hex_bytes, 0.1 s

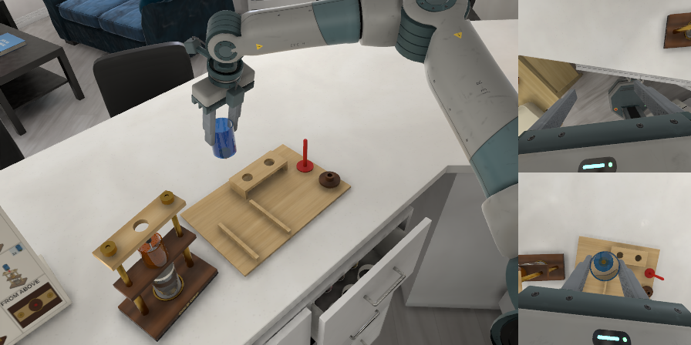R -126 566 719, -18 97 19, 72 0 69, 57. L -373 553 85, 0 100 0, 54 0 84, 128. Base. Camera 829, -5 70 71, 100 7 0

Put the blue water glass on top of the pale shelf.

80270B74281D80078A97D800800800800800800000800800800
